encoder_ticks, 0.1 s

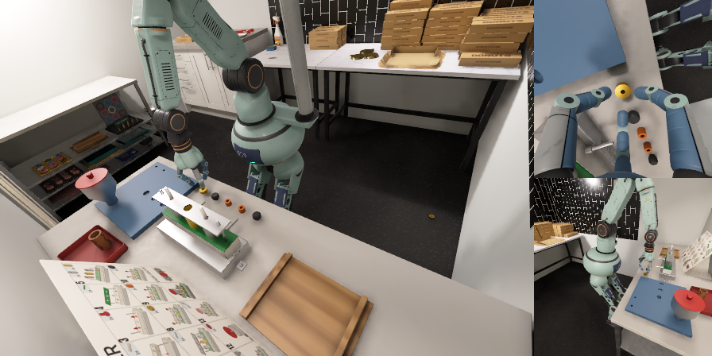R joints 2 20 137 -1 15 -130, 305 -14 854, 0 -1 -100, -63 78 -1, 39, tips 0 -28 147, 24 14 146, -24 14 147. Torso joints 271. Base. Camera 633 653 1397, -54 -53 -65, -58 79 -17
2070,2271,3612,2034,2218,572,39,0,-28,147,24,14,146,-24,14,147,271,0,0,2048

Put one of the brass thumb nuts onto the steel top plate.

2070,2308,3611,2030,2181,577,40,0,-28,147,24,14,146,-24,14,147,271,0,0,2048
